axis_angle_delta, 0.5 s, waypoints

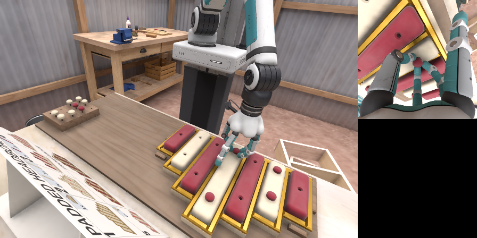R 457 370 77, 0 0 -100, 0 100 0, 20, tips 0 -18 146, 99 -32 141, 11 15 146, -10 15 146, -89 -29 145. Base. Camera 961 424 474, -73 -41 -54, -54 84 9

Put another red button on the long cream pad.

position: 0.0 0.0 0.0; gripper: 2.7; thumb: 0.0 -0.4 0.0; index: 0.0 0.0 0.1; middle: 0.3 0.3 0.0; ring: -0.2 0.3 0.0; little: 0.0 0.0 0.0
base: 0.0 0.0 0.0
